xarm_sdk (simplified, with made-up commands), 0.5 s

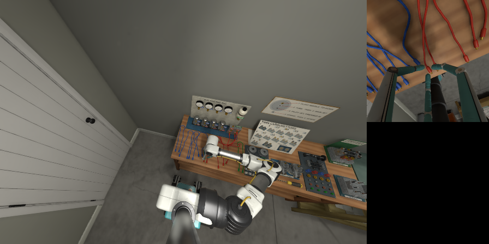R 375 -110 59, -12 0 -99, -83 -55 10, 23, tips 0 -18 199, 16 9 200, -15 9 199. Base. Camera 40 9 1183, 49 13 -86, 25 -97 0
arm.set_servo_cartesian([375.0, -109.6, 59.5, 174.0, 3.6, -57.0])
arm.set_gripper_position(109)
arm.move_thumb(0.0, -17.6, 199.2)
arm.move_index(15.6, 9.1, 199.6)
arm.move_middle(-14.8, 8.9, 199.1)
base.move(0.0, 0.0, 0.0)

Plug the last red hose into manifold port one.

arm.set_servo_cartesian([354.8, -115.3, 83.3, 171.2, 5.1, -54.9])
arm.set_gripper_position(113)
arm.move_thumb(0.0, -18.5, 199.0)
arm.move_index(15.9, 9.4, 199.7)
arm.move_middle(-14.8, 9.0, 199.1)
